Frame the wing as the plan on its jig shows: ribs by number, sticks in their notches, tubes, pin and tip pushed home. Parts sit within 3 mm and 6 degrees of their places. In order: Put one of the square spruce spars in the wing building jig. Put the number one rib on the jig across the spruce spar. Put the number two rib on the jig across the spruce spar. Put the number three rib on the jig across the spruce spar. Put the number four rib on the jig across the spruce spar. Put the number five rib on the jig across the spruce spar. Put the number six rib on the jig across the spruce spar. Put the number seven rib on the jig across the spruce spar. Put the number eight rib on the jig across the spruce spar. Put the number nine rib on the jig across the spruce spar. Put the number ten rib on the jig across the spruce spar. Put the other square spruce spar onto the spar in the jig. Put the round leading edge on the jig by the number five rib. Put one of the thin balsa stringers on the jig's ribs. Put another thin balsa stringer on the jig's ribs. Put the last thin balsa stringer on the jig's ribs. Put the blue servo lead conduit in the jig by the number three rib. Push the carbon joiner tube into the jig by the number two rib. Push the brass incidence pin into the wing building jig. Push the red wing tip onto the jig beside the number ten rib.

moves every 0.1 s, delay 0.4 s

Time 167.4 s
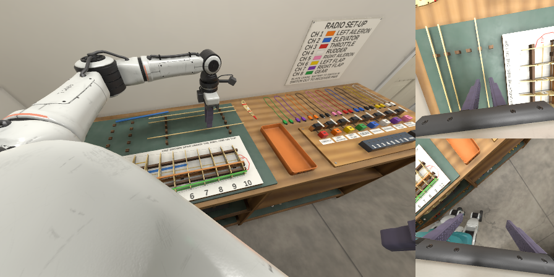C549 R577562242500600500583500444128e618508180 L500611366499600500522500402026e433540333 E534549

L500510500
hold
L500501500
L500500500500500500474
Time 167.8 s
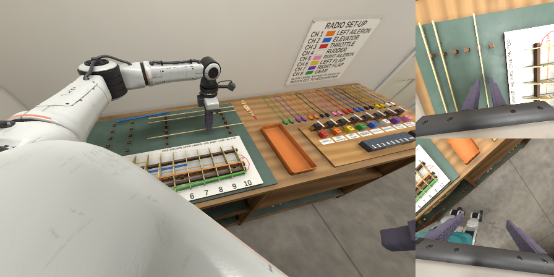C549 R577562242500600500583500444128e618508180 L500617366499600500522500402026e433543333 E534549

hold
hold
hold
hold
hold
